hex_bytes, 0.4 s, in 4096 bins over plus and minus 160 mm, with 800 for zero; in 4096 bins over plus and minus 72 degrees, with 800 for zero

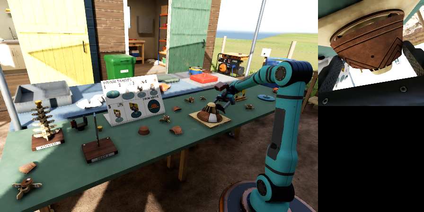R 457 523 1177, -67 48 -57, 57 -17 -81, 99. Base. Camera 599, 1 41 91, 100 -3 0

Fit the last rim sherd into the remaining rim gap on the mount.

7D77D29337D57397E5362800800800
